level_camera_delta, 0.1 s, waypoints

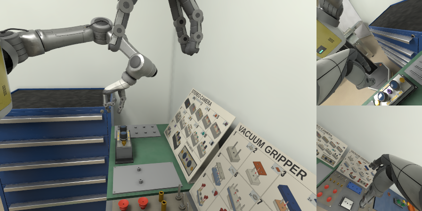R -9 11 340, 0 100 0, 98 0 19, 104, tips 9 -10 133, 25 112 135, 7 113 135, -11 113 131. L -182 307 812, -3 100 -1, 100 3 2, 14, tips 15 -29 134, 16 -72 135, 7 -46 80, -11 -44 71. Base. Camera 509, 1 32 95, 100 -4 0

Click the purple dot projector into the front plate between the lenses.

R500500499500500500500 L499500500499500501501t500500500i500500500m500500500r500500500 B500500500
